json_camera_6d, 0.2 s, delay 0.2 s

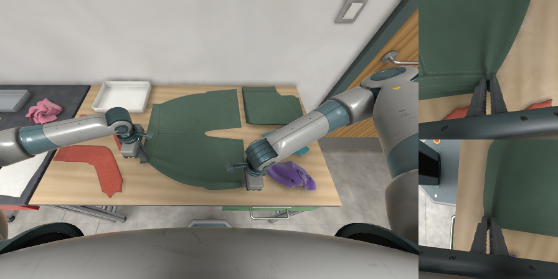R 145 178 695, -1 53 85, 0 -85 53, 6. L -289 80 765, 0 54 84, 0 84 -54, 9. Base. Head 0 58. Camera 1512, 0 -53 -85
{"right": {"position": [0.145, 0.178, 0.695], "rotation": [-1.000, 0.000, -0.007, -0.004, -0.851, 0.525], "gripper": 0.006}, "left": {"position": [-0.289, 0.080, 0.765], "rotation": [1.000, -0.001, 0.002, 0.001, 0.844, -0.537], "gripper": 0.009}, "base": [0.000, 0.000, 0.000], "head": [0.001, 1.011]}

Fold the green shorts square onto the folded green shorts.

{"right": {"position": [0.145, 0.126, 0.664], "rotation": [-1.000, 0.000, -0.007, -0.004, -0.851, 0.525], "gripper": 0.006}, "left": {"position": [-0.290, 0.053, 0.748], "rotation": [1.000, -0.001, 0.003, 0.002, 0.845, -0.534], "gripper": 0.006}, "base": [0.000, 0.000, 0.000], "head": [0.001, 1.010]}
